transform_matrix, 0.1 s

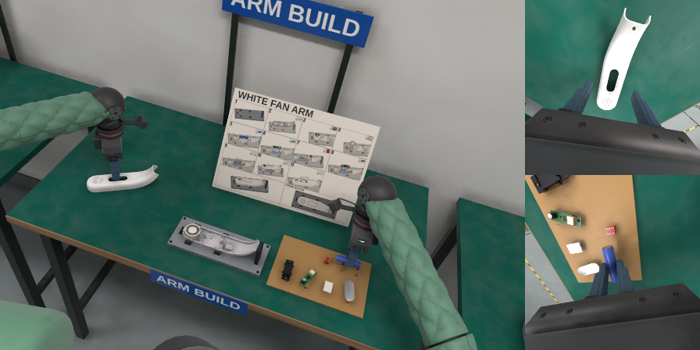R 315 -764 51, -16 14 -98, 73 -65 -21, 16. L 803 -272 74, 0 0 -100, -99 16 0, 70. Base. Camera -143 -172 964, 61 -38 -69, -41 -90 13
right matrix: 0.669 0.726 -0.160 0.315 0.744 -0.654 0.139 -0.764 -0.003 -0.212 -0.977 0.051; gripper: 0.016
left matrix: -0.163 -0.987 -0.003 0.803 -0.987 0.163 0.003 -0.272 -0.002 0.003 -1.000 0.074; gripper: 0.070
base: 0.000 0.000 0.000

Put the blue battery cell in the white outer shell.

right matrix: 0.668 0.727 -0.160 0.339 0.744 -0.653 0.139 -0.727 -0.003 -0.212 -0.977 0.076; gripper: 0.000
left matrix: -0.163 -0.987 -0.003 0.804 -0.987 0.163 0.003 -0.272 -0.002 0.003 -1.000 0.073
